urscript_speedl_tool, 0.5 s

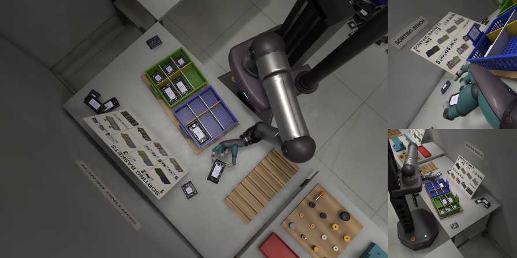R 123 1144 39, -39 8 -92, -92 0 39, 38, tips 15 11 117, 15 83 117, 7 45 62, -11 43 56, -22 42 51. Base. Camera 1972, 0 99 16, 100 0 0

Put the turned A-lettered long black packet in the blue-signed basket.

speedl(in_tool([0.003, 0.003, 0.010, 0.00, -1.10, 0.00]), a=5)
rq_move(146)
set_thumb([0.000, -0.003, 0.000])
set_index([0.000, 0.005, 0.000])
set_middle([0.000, -0.002, 0.021])
set_ring([0.001, -0.004, 0.016])
set_little([0.000, -0.004, 0.012])
set_base([0.000, 0.000, 0.000])
